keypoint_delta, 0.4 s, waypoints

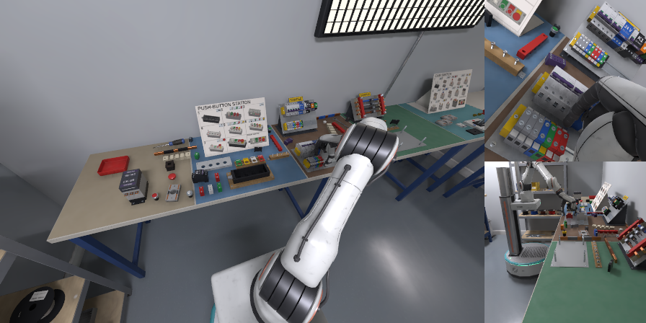R 452 687 718, -1 100 -1, -26 0 97, 48, tips 21 17 177, 22 112 178, 9 63 95, -14 58 84, -31 57 76. Base. Head -19 45. Camera 1588, 0 71 71, 100 0 0

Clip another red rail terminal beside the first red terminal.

R499439499505501491499500514t500494500i499511500m499500509r500500508l501499507 B500500500 E501500
